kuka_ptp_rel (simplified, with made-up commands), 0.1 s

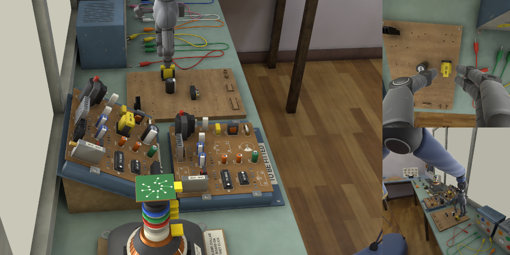R joints 111 31 -127 87 -65 19 -141, 871 -254 852, -1 0 -100, 27 -96 0, 39, tips 0 -31 177, 15 30 178, -15 30 178. Torso joints 603. Base. Camera 624 946 1591, 11 -76 -64, -99 -16 3

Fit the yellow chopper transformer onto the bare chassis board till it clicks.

PTP_REL {A1 -0.15, A2 -0.02, A3 0.01, A4 -0.12, A5 0.06, A6 -0.09, A7 -0.06}
GRIP(38.7)
